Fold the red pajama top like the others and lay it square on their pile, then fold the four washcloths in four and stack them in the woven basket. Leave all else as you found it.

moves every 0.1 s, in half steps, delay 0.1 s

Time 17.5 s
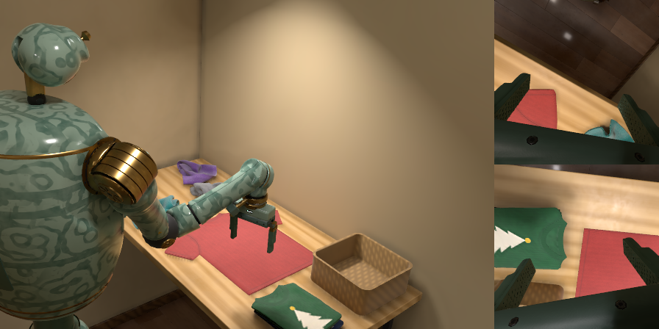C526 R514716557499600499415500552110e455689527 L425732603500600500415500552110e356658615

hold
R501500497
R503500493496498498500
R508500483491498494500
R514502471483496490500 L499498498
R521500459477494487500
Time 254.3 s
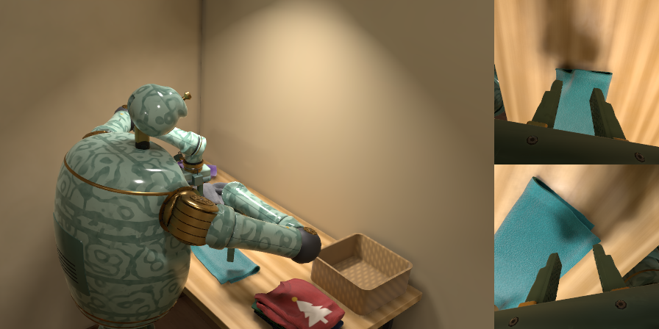C526 R502748588500600501498501400040e547698531 L466734645501600501587498550035e403673680

hold
R500498500
hold
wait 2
R508492497500498500505 L500500500501506502505
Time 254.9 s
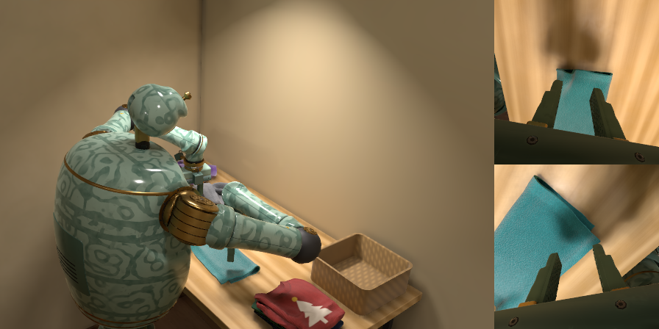C526 R502748588500600501499501400040e547698531 L466733645500600500587500550035e403672680

R517484493500494500500 L502500499501512502500
R525476490500494500500 L505502497500516500500
R531472489499492498500 L504504495500520500500
R540468487499490498500 L505504497500524500500
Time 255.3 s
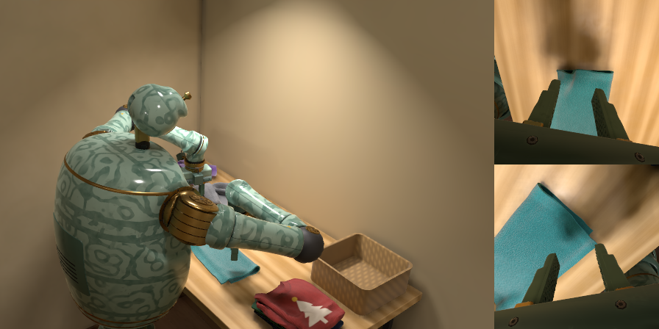C526 R506745587500600501503501400045e549696528 L466734645500600500590500543040e404673680

R546462486500490500500 L507506495500526500500
R550460481500488500500 L508508494500530500500
R554460480500486500500 L508510494500532500500
R556462479500486500500 L508512494500534500500
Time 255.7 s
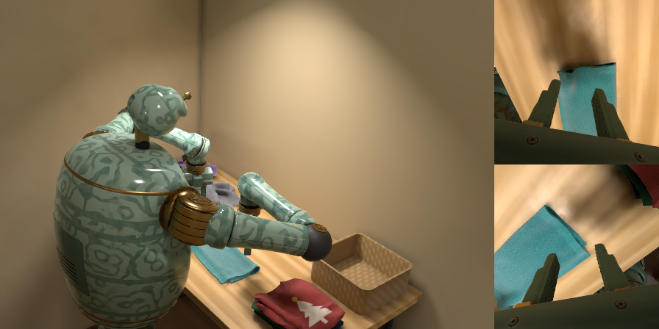C526 R515737584500600500511500401045e552689521 L468735644500600500597500523040e406675680

R556464476499488498500 L508514494500534500500
R558468475499488498500e505484458 L508514494500534500500
R560470474500486500500e502490457 L507514495502532499500
R559474472500488500500 L507516495500532500500
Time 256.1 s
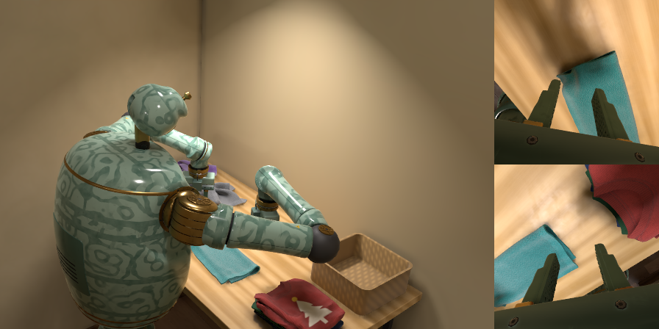C526 R528729578500600500521500402045e554685511 L470738643499600500600501497040e408678680

R557476471499490498500 L508518494500534500500
R559478469499492498500 L508518494500534500500
R559480469500492500500 L507518495500534500500
R560480467500492500500 L507520495500534500500
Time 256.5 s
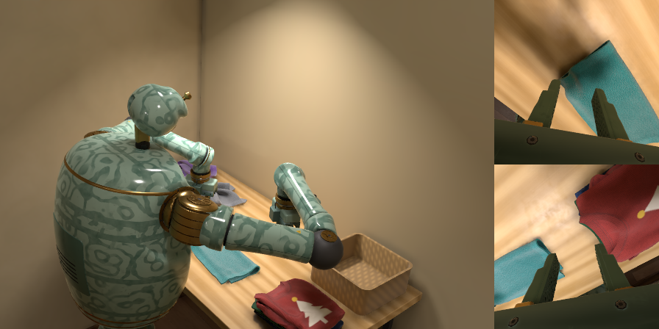C526 R541723572500600500529500404045e554682501 L472742642499600500596501471040e411682679

R561480466499494498500 L507520495499534498500
R561482466499494498500 L507524495499532498500
R560484464500492500500 L508526497500532500500
R556488464500492500500 L507526495500532500500
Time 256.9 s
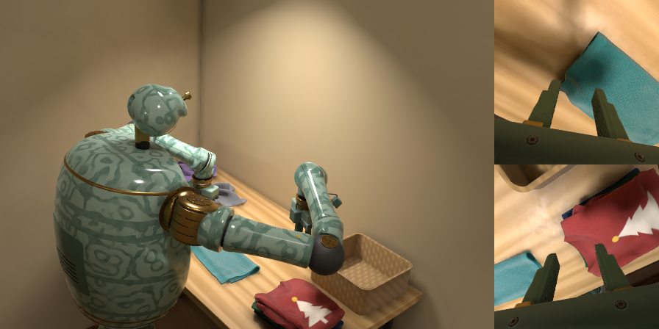C526 R555719564500600499535499406045e553680493 L473747641500600500585500447040e412686678

R552490467501494497500 L507524495502528499500
R544492472501494497500 L505522497502524499500
R537494477500496500500 L502520496500520500500
R531496481500496500500 L503514498500516500500
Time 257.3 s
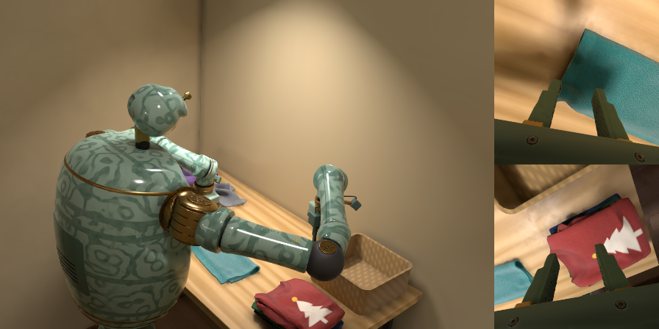C526 R566717556500600500540500408045e552679487 L475753640500600501571501430040e413690676

R523498484 L502510499500512500500
R512498489 L500506500500508500500
hold
hold
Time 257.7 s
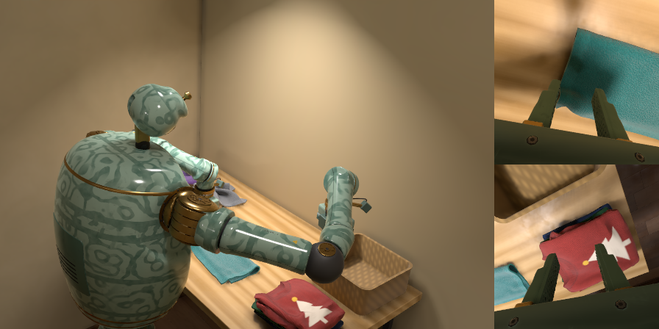C526 R572716553500600500542500409045e551679485 L476756640499600501564501423040e414692676

R500500500
L500500500
L501510497
L502522496
L502532496499498498500
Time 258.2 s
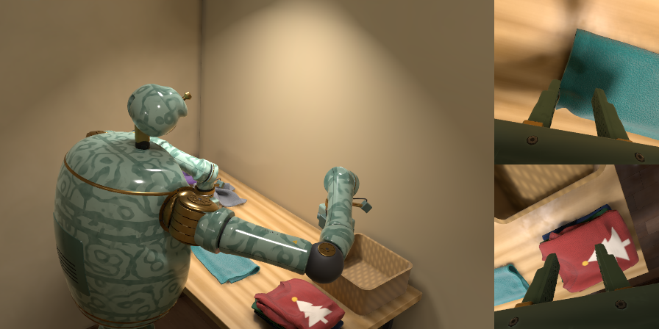C526 R572716553500600500542500409045e551679485 L476757640499600501564501423040e414693676

L502534496
L502532496
L502526496
L501514497
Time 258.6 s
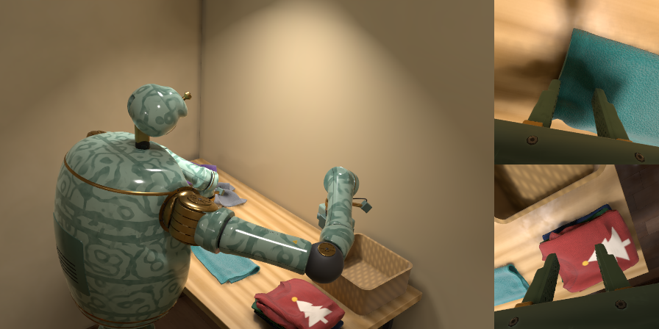C526 R572716553500600500542500409045e551679485 L477764639500600500564500423040e414697674

hold
hold
hold
L499502498
L499504498
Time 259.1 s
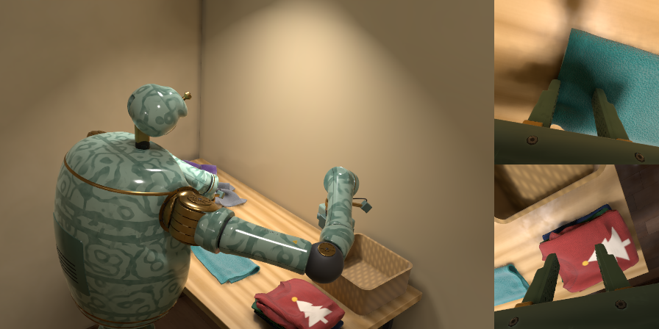C526 R572716553500600500542500409045e551679485 L477766639500600500564500423040e414699674

L500506500
L500506500
L499506498
hold
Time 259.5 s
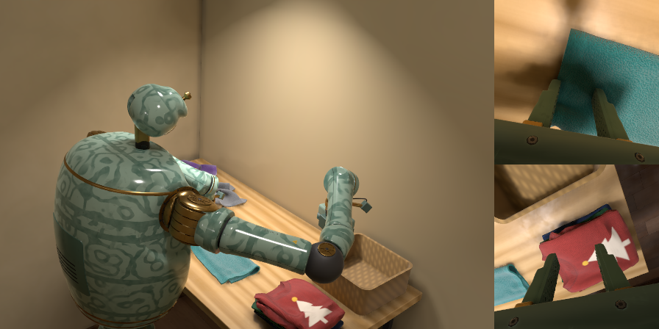C526 R572716553500600500542500409045e551679485 L477767639500600500564500423040e414699673

hold
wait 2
L498504501500500500490
L500504500500500500490
L497504499500500500490
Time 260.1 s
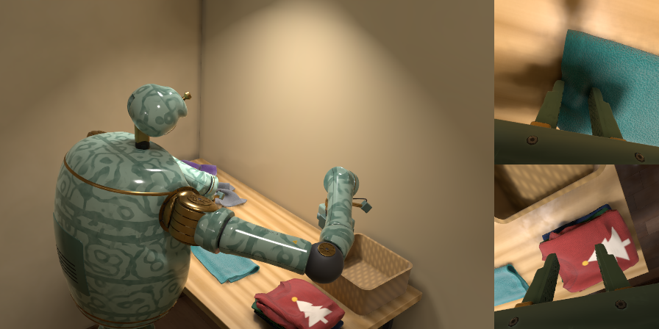C526 R572717553500600500542500409045e551679485 L477767639501600500564500423031e414699673

L497506499500500500490
L498506501500500500490
L498504501500500500490
L498504501500500500493
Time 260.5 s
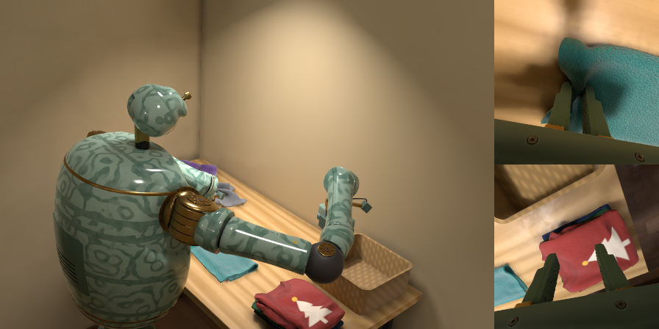C526 R572716553500600500542500409045e551679485 L477767639501600500564499423014e414699673

L498506501501500502493
L498506501501500502495
L498504501500500500495
hold
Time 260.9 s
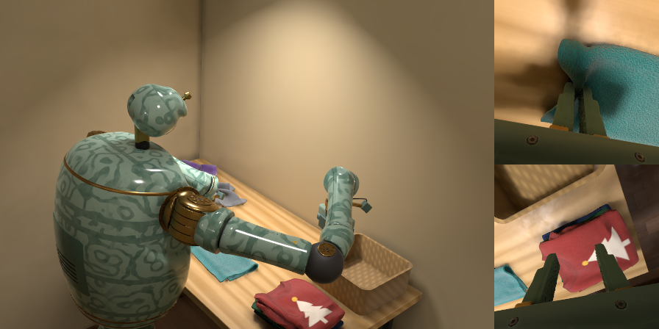C526 R572716553500600500542500409045e551679485 L477767638501600500564500423008e414699673

hold
L498506501
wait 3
L498496501
L500484500
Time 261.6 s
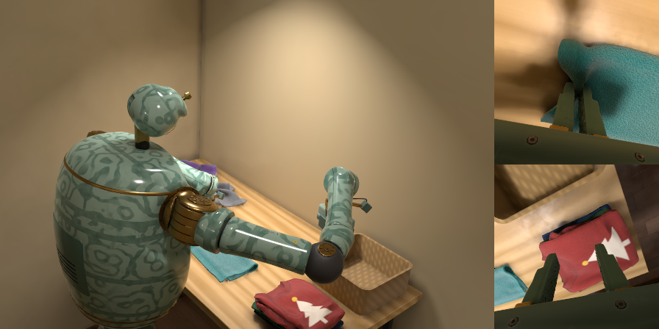C526 R572716553500600500542500409045e551679485 L477767638501600500564499423008e414699673

L502472496501500502500
L505462494
L508456490502500503500
L510454486503500505500
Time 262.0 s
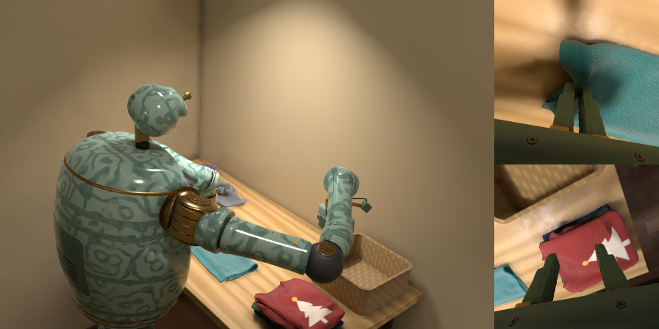C526 R572716553500600500542500409045e551679485 L478760638500600500564500423007e416696674

L515454480505500507500
L520454476506500505500
L522458473506500505500
L525464469506500505500
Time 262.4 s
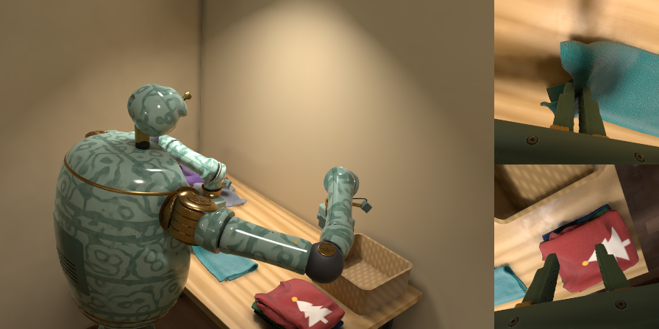C526 R572717553500600500542500409045e551679485 L481750633496600504564506423007e424690674

L526470468507500507500
L526474468507500507500
L526478468509500506500
L527480465509500506500
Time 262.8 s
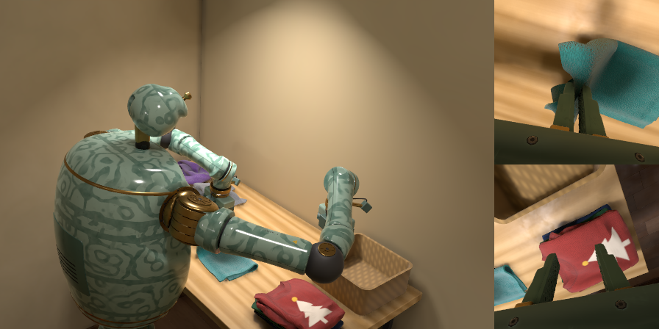C526 R572717553500600500542500409045e551679485 L487744626491599510564513424007e437683670

L527484465506500505500
L525486469505500504500
L519490475505500504500
L514496481
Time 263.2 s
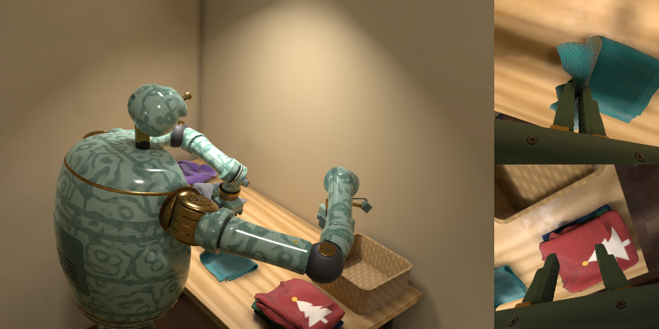C526 R572717553500600500542500409045e551679485 L493741619487598515563520425007e449678663

L508498490501500502500
hold
hold
hold
hold
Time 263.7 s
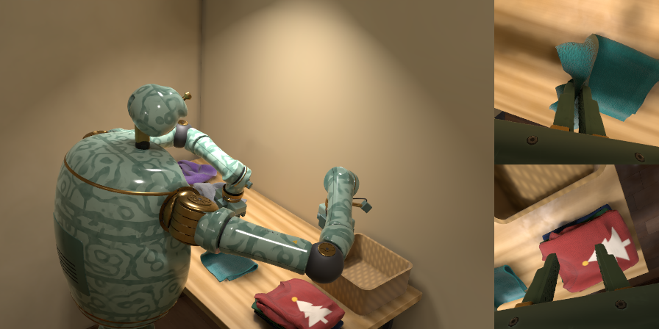C526 R572716553500600500542500409045e551679485 L494740617486598516563521425007e453677660

L503500491503500501500
L509504482505502504500
L515508473507502507500
L519514468510500508500
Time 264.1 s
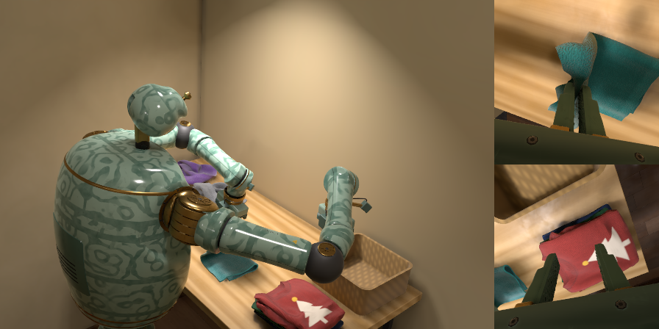C526 R572716553500600500542500409045e551679485 L496741614484597518562524425007e455676657

L518518466510500508500
L517522469510502508500
L516528470510502508500
L514536471510500508500
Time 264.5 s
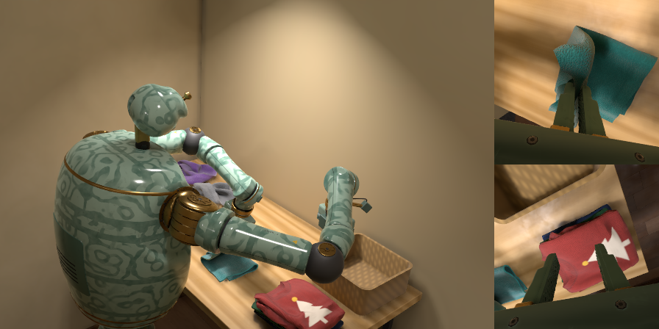C526 R572716553500600500542500409045e551679485 L500746607478594526560534427007e464677646

L513540477509500506500
L511542480509500506500
L506542484509500506500
L505538487508500504500
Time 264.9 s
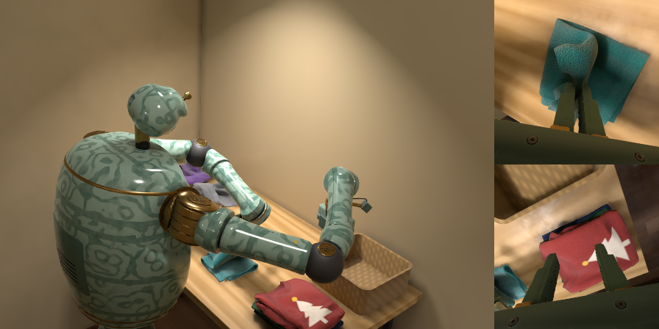C526 R572717553500600500542500409045e551679485 L503755602473590533558543430007e470682635

L503530491505500504500
L501522494504500502500
L499512498
L499504498
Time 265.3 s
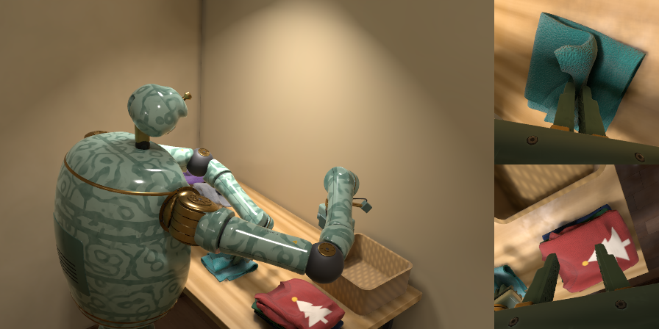C526 R572717553500600500542500409045e551679485 L504761600470588536557547432007e472688628

hold
hold
L500498500500500500538
hold
hold
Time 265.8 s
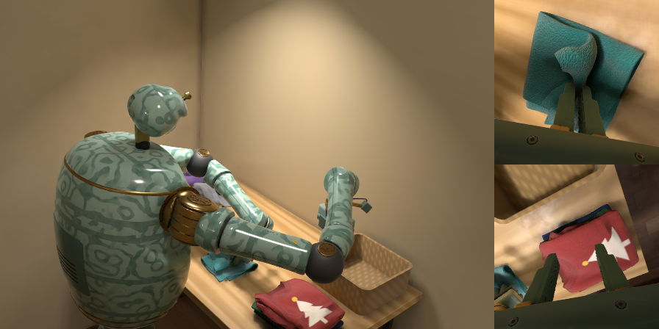C526 R572717553500600500542500409045e551679485 L504762600470588536557547432012e472688628

hold
hold
hold
hold
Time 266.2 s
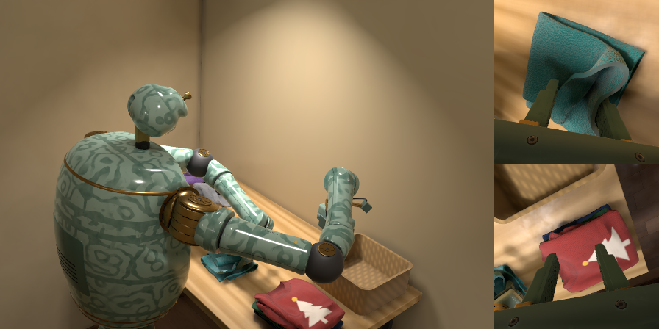C526 R572717553500600500542500409045e551679485 L504762600470588536557547432045e472688628

hold
L499498498
L505488494
L509478489
L509466489495500496500
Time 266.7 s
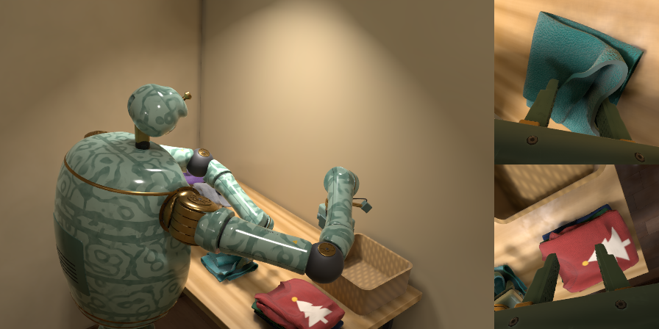C526 R572717553500600500542500409045e551679485 L504761600470588536557547432045e472687627

L507460495488502493500
L502458506485500489500
L497456514483500485500
L496456519480500485500
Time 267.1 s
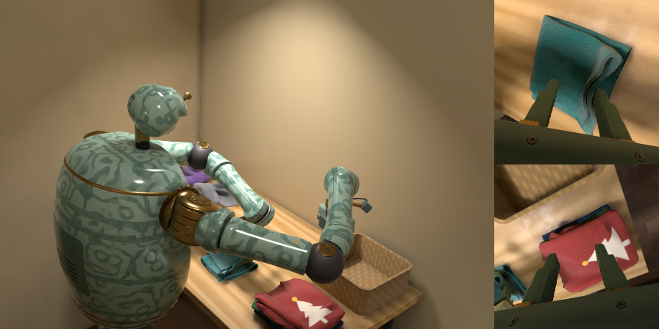C526 R572717553500600500542500409045e551679485 L506752599475592530559538429045e471682632

L496456522480500485500e461494568
L495456528480498485500
L495458532482498484500
L494460538483500485500
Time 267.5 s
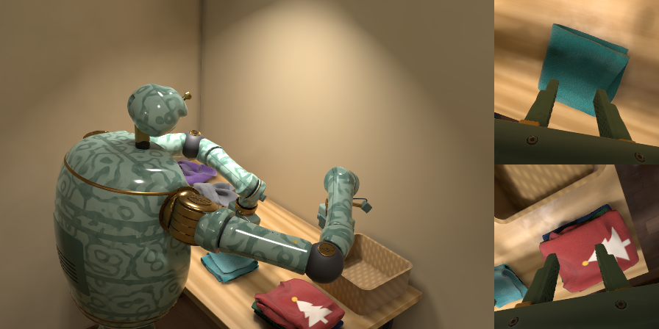C526 R572717553500600500542500409045e551679485 L505742604487598515562519424045e463680648

L494464538484500487500
L495472532486500490500
L495480525490500492500
L496488512495500496500
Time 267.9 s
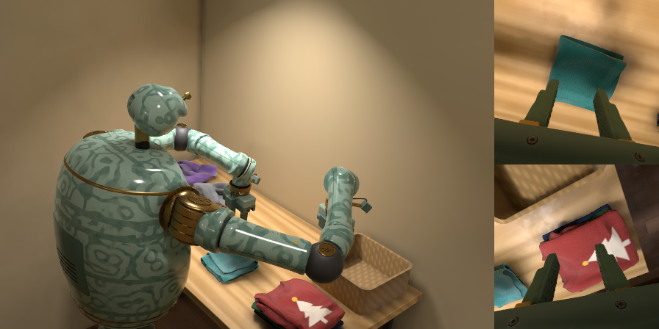C526 R572717553500600500542500409045e551679485 L504735612498600502564503423045e452679659

L498496504
hold
hold
R489500505500498500519 L495496511500496500460
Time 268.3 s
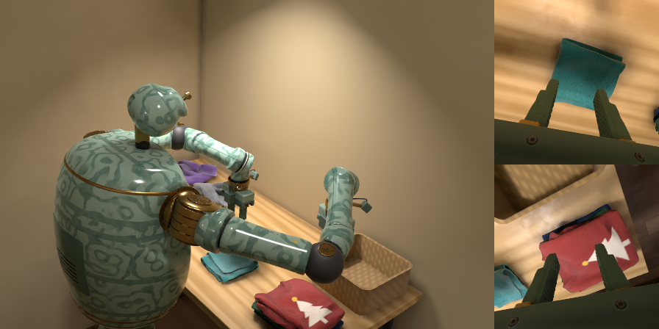C526 R572717553500600500542500409045e551679485 L504733613500600500564500423045e450679662

R481502511 L489492522501490497460
R474504518500498500500 L484488533501486497460
R469506521500498500500 L482484541501484497488
R463508523500498500500 L481482550502482496500
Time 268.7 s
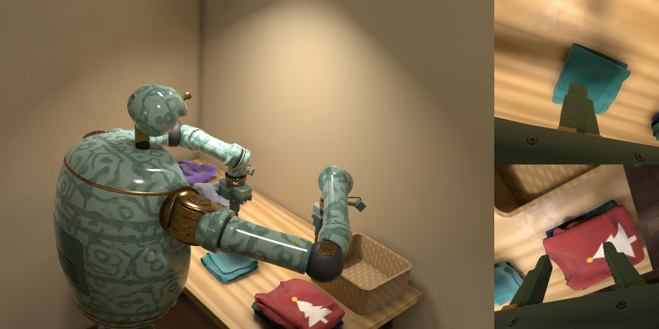C526 R568717556500600500543500410064e552679486 L501731619501600500570499428000e446678665

R459510525500496500500 L478480556502478496500
R453512530 L475480563502476496500
R448514533501496502500 L472478570502474496500
R447514536501496502500 L471478575502472496500
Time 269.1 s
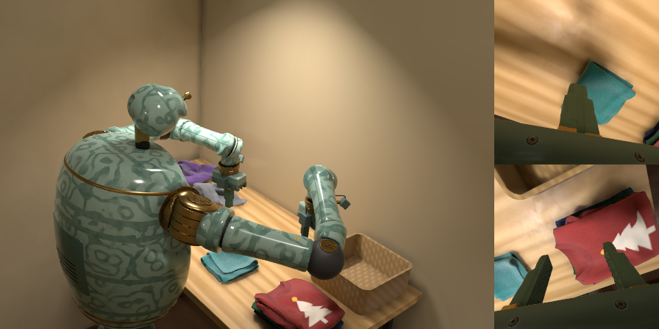C526 R558720562501600500545499411064e553680491 L497727632505600502581497441000e436675671

R444516536500496500500e504518538 L473478577504470495500
R446518534500496500500 L473480577504470495500
R446518534500496500500 L472480580504470495500
R446520534500494500500 L472482580503470493500
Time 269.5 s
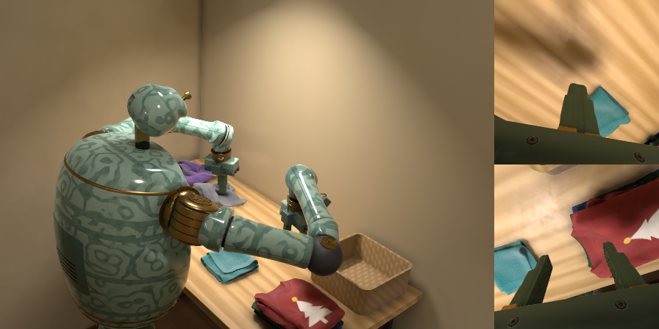C526 R546724571500600500548499412064e554684499 L491722650508600505592495461000e422671677

R447520536 L472484580503470493500
R447522536503496501500 L475486580501470494500
R448522533502496499500 L476488579500470493500
R448524533502496499500 L476490579502468492500
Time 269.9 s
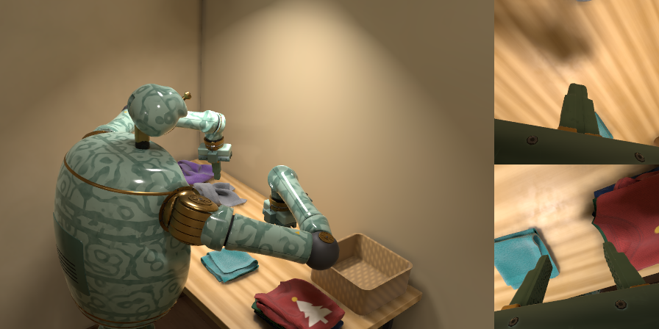C526 R535729579501600500551500414064e554687508 L485719668512599508598490484000e410670680

R449524535503496498500 L476488582502468489500
R450526534503496498500 L478488581499468488500
R449528532502496499500 L478490581499468488500
R449530532502496499500e481532547 L479490582502468489500
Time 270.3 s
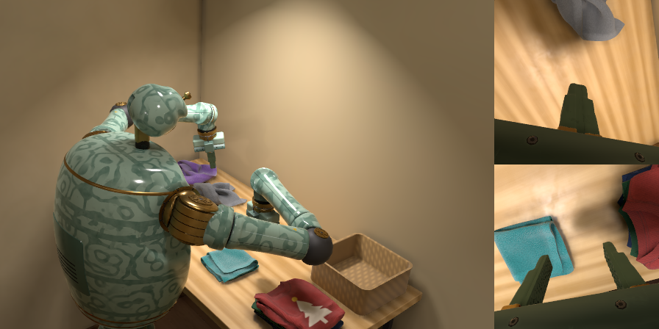C526 R523735587503600502554500416064e552691519 L480717686517598511598482508000e400670680

R449530532502496499500 L479492582500468490500
R452530533503496498500 L479492580500470490500
R455532530503496498500 L481492578500470490500
R458530527 L485494571500472490500
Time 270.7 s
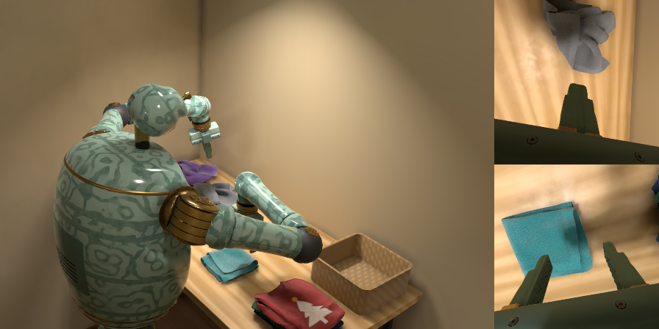C526 R513742595504600503556500417064e548698530 L476715704522596516591474531000e394671680

R461526524502498499500 L486494565500476490500
R469522521502496499500 L488496557502480492500
R474520518 L488498547503482493500
R477516513502498499500 L492498537501484494500
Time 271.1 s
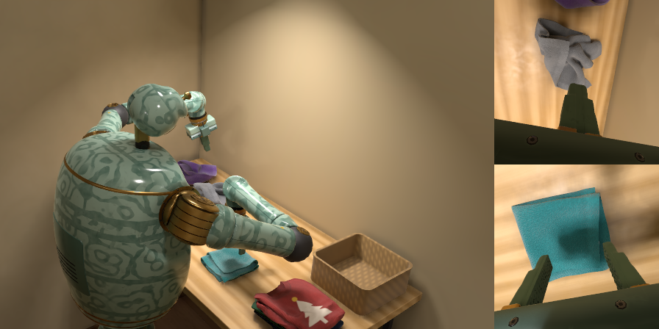C526 R505748600505600503558500419064e543702537 L473714718525595520582468547000e393672680

R482512510 L493498529499488496500
R490506507 L497498517501494497500
R497502502
hold
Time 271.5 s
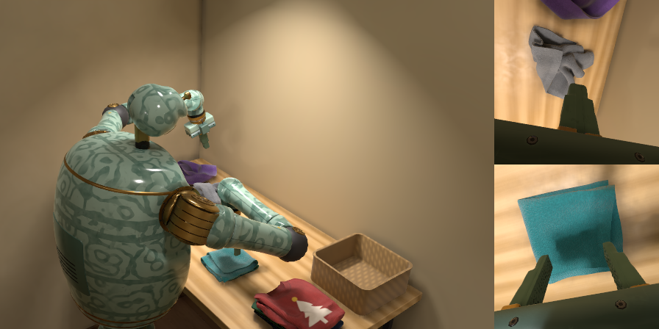C526 R502751602506600504559500419064e540704541 L472714724526594521578466553000e393672680

hold
R499498498
hold
R500504500e495512496 L499498498
R500514500
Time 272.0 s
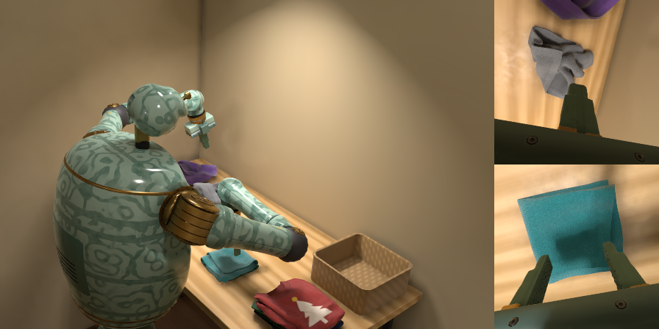C526 R502751602505600504559500419064e540705541 L472714724526594522578466553000e393672680

R500524500
R501532502502500499500
R501534502
R501536502
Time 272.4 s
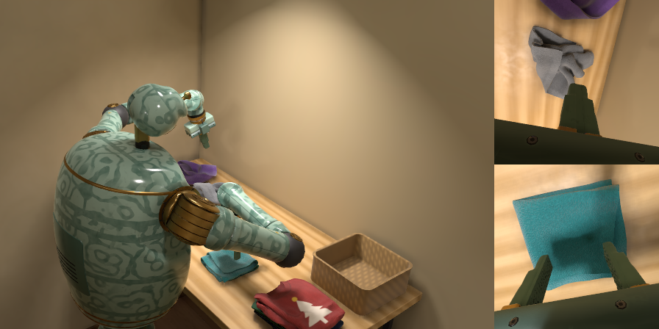C526 R502756602506600504559500419064e538709539 L472714724526594522578466553000e393672680

R499534503
R498526501501500502500
R500516500
R502506499
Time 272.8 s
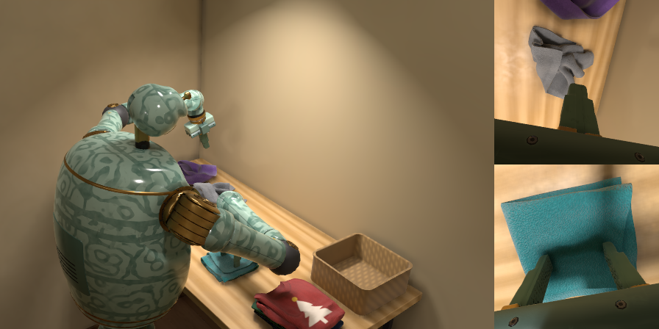C526 R502763603505600504559501419064e536714537 L472714724526594522578466553000e393672680

R500502500502500499497
R500500500502500499490
R499500498
R499500498500500500509
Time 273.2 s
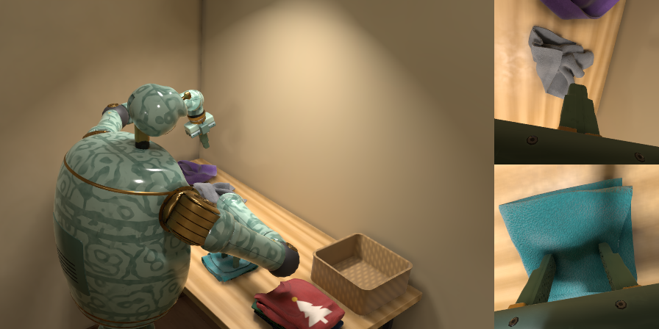C526 R502764603505600505559501419055e535715537 L472714724526594522578466553000e393672680

hold
hold
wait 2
R500502500
R500504500
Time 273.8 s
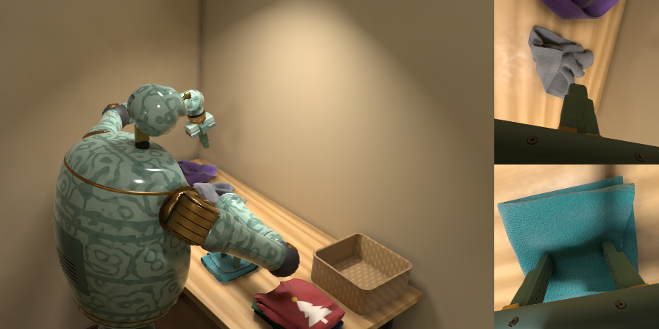C526 R502764603505600505559501419063e535715537 L472714724526594522578466553000e393672680

hold
R500504500
hold
R500504500
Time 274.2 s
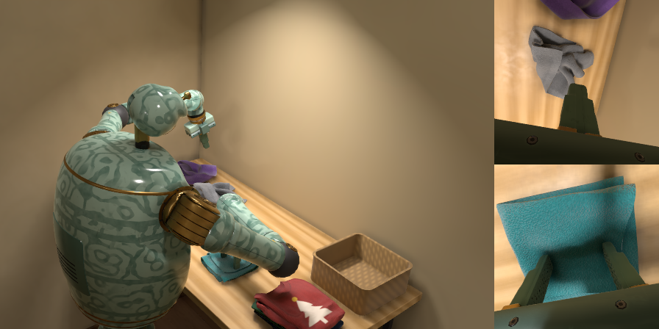C526 R502765603505600505559501419063e535715537 L472714724526594522578466553000e393672680

hold
R500504500
hold
R500504500
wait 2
R502504499500500500490
R502504499500500500490
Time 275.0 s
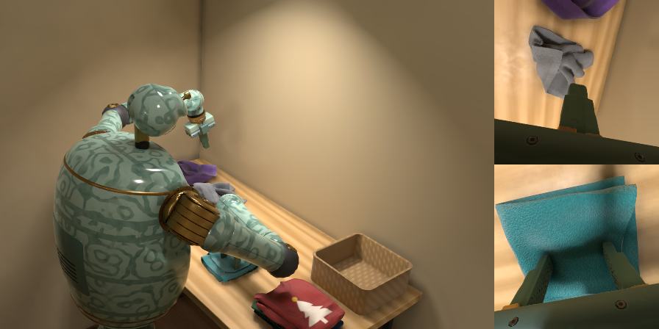C526 R502765603505600505559501419063e535715537 L472714723526594522578466553000e393672680

R500506500500500500490
R500506500500500500490
R499504498500500500490
R499504498500500500490
